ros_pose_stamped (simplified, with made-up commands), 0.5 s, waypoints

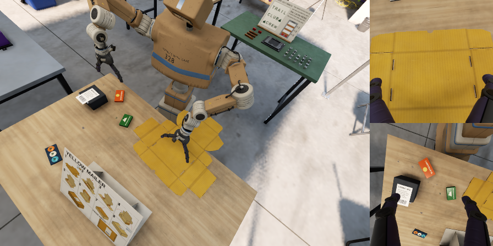R 368 -297 253, 0 0 -100, 0 100 0, 126, tips 0 -74 146, 0 74 147. L 521 195 63, 43 -15 -89, -32 -95 0, 126, tips 0 102 126, 0 -102 129. Base. Camera 886 291 952, -53 -11 -84, -41 90 15
right_pose: {position: {x: 0.3676, y: -0.2969, z: 0.2532}, orientation: {x: 0.000, y: -1.000, z: -0.001, w: 0.001}}
right_gripper: {position: 0.1261}
right_thumb: {thumb_x: 0.0000, thumb_y: -0.0744, thumb_z: 0.1461}
right_index: {index_x: 0.0000, index_y: 0.0736, index_z: 0.1467}
left_pose: {position: {x: 0.5208, y: 0.1954, z: 0.0635}, orientation: {x: 0.959, y: -0.160, z: 0.230, w: 0.038}}
left_gripper: {position: 0.1261}
left_thumb: {thumb_x: 0.0000, thumb_y: 0.1017, thumb_z: 0.1265}
left_index: {index_x: 0.0000, index_y: -0.1021, index_z: 0.1287}
base: {forward: 0.0000, left: 0.0000, turn_left: 0.000}

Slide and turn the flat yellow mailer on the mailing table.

right_pose: {position: {x: 0.3678, y: -0.2963, z: 0.2533}, orientation: {x: 0.000, y: -1.000, z: 0.000, w: 0.000}}
left_pose: {position: {x: 0.5205, y: 0.1954, z: 0.0581}, orientation: {x: 0.970, y: 0.099, z: 0.201, w: 0.093}}
left_thumb: {thumb_x: 0.0000, thumb_y: 0.1014, thumb_z: 0.1271}
left_index: {index_x: 0.0000, index_y: -0.1024, index_z: 0.1288}
base: {forward: 0.0002, left: 0.0000, turn_left: 0.000}
